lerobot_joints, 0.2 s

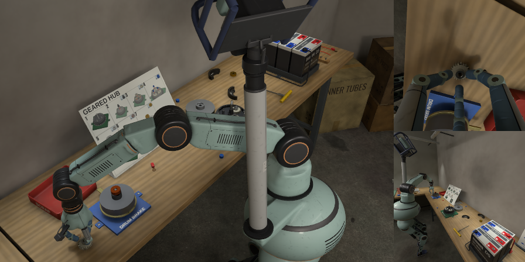R joints -59 63 54 -8 61 66, 324 577 45, 0 -1 -100, 100 -5 0, 30, tips 0 -23 147, 20 11 146, -20 11 147. Torso joints 278. Base. Camera -510 840 1133, 57 -53 -63, -69 -73 -1
{"j1.pos": -58.9, "j2.pos": 62.6, "j3.pos": 53.6, "j4.pos": -8.0, "j5.pos": 60.6, "j6.pos": 65.5, "grip.pos": 21, "thumb_x.pos": 0.0, "thumb_y.pos": -23.1, "thumb_z.pos": 146.8, "index_x.pos": 20.0, "index_y.pos": 11.2, "index_z.pos": 146.4, "middle_x.pos": -19.7, "middle_y.pos": 11.2, "middle_z.pos": 146.7, "t1.pos": 277.7, "forward.pos": 0.0, "left.pos": 0.0, "turn_left.pos": 0.0}

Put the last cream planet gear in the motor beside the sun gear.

{"j1.pos": -58.7, "j2.pos": 63.9, "j3.pos": 53.1, "j4.pos": -8.1, "j5.pos": 59.6, "j6.pos": 65.5, "grip.pos": 16, "thumb_x.pos": 0.0, "thumb_y.pos": -17.1, "thumb_z.pos": 146.8, "index_x.pos": 16.0, "index_y.pos": 9.2, "index_z.pos": 146.4, "middle_x.pos": -14.7, "middle_y.pos": 9.2, "middle_z.pos": 146.7, "t1.pos": 277.7, "forward.pos": 0.0, "left.pos": -0.1, "turn_left.pos": 0.0}
